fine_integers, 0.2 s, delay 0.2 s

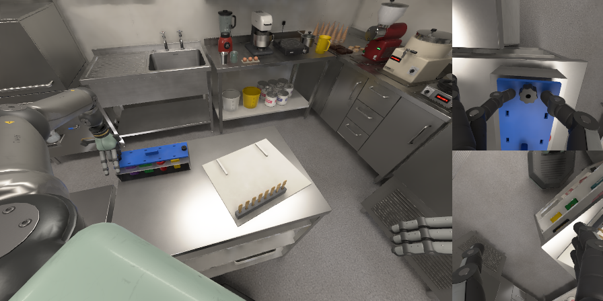R 378 -303 367, 0 0 -100, 0 100 0, 126, tips 0 -75 145, 23 74 147, 0 74 147, -23 74 147. L 405 734 108, -1 0 -100, 80 61 -1, 36, tips 0 29 145, 23 -98 133, 0 -25 146, -23 -98 133. Base. Head 25 47. Camera 126 36 754, 61 29 -74, 43 -90 0
37751,-30306,36731,-10,-31408,5,12610,0,-7530,14509,2303,7364,14674,0,7364,14674,-2303,7364,14674,40549,73445,10822,-13905,-28084,125,3626,0,2854,14464,2303,-9839,13285,0,-2541,14640,-2303,-9792,13314,0,0,0,4430,8240

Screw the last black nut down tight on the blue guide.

37763,-30325,36712,-11,-31412,14,12610,0,-7528,14510,2303,7360,14675,0,7360,14675,-2303,7360,14675,40629,73440,10805,-334,-31308,133,3622,0,2792,14463,2303,-10223,12979,0,-2596,14620,-2303,-10260,12937,10,-3,3,4411,8240
